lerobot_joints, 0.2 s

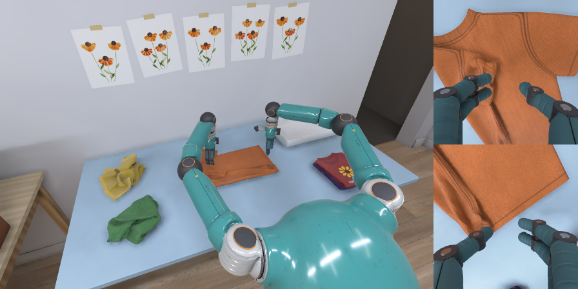R joints 129 54 -89 71 106 -88 80, 627 -149 82, 0 1 -100, 81 -58 -1, 36, tips 0 -27 146, 12 26 147, -12 26 147. L joints 122 43 -73 51 -88 95 8, 677 149 74, 1 -1 -100, 89 -45 1, 40, tips 0 28 146, 12 -28 147, -12 -29 147. Torso joints 321. Base. Camera -197 359 843, 77 -21 -60, -31 -95 -6
{"right_j1.pos": 129.1, "right_j2.pos": 53.6, "right_j3.pos": -88.6, "right_j4.pos": 71.2, "right_j5.pos": 105.5, "right_j6.pos": -87.7, "right_j7.pos": 80.3, "right_grip.pos": 28, "right_thumb_x.pos": 0.0, "right_thumb_y.pos": -27.1, "right_thumb_z.pos": 145.7, "right_index_x.pos": 11.5, "right_index_y.pos": 25.9, "right_index_z.pos": 146.6, "right_middle_x.pos": -11.5, "right_middle_y.pos": 25.9, "right_middle_z.pos": 146.5, "left_j1.pos": 121.6, "left_j2.pos": 43.4, "left_j3.pos": -72.9, "left_j4.pos": 51.3, "left_j5.pos": -87.9, "left_j6.pos": 95.5, "left_j7.pos": 8.2, "left_grip.pos": 31, "left_thumb_x.pos": 0.0, "left_thumb_y.pos": 28.4, "left_thumb_z.pos": 146.0, "left_index_x.pos": 11.5, "left_index_y.pos": -27.9, "left_index_z.pos": 146.8, "left_middle_x.pos": -11.5, "left_middle_y.pos": -28.5, "left_middle_z.pos": 146.8, "t1.pos": 321.4, "forward.pos": 0.0, "left.pos": 0.0, "turn_left.pos": 0.0}

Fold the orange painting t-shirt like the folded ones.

{"right_j1.pos": 129.7, "right_j2.pos": 53.2, "right_j3.pos": -88.2, "right_j4.pos": 70.0, "right_j5.pos": 105.7, "right_j6.pos": -88.7, "right_j7.pos": 79.8, "right_grip.pos": 29, "right_thumb_x.pos": 0.0, "right_thumb_y.pos": -27.6, "right_thumb_z.pos": 145.7, "right_index_x.pos": 11.5, "right_index_y.pos": 26.4, "right_index_z.pos": 146.7, "right_middle_x.pos": -11.5, "right_middle_y.pos": 26.0, "right_middle_z.pos": 146.5, "left_j1.pos": 122.4, "left_j2.pos": 42.8, "left_j3.pos": -72.9, "left_j4.pos": 49.6, "left_j5.pos": -87.9, "left_j6.pos": 96.2, "left_j7.pos": 7.3, "left_grip.pos": 31, "left_thumb_x.pos": 0.0, "left_thumb_y.pos": 28.7, "left_thumb_z.pos": 146.0, "left_index_x.pos": 11.5, "left_index_y.pos": -27.7, "left_index_z.pos": 146.8, "left_middle_x.pos": -11.5, "left_middle_y.pos": -28.9, "left_middle_z.pos": 146.7, "t1.pos": 321.4, "forward.pos": -0.1, "left.pos": 0.1, "turn_left.pos": 0.0}
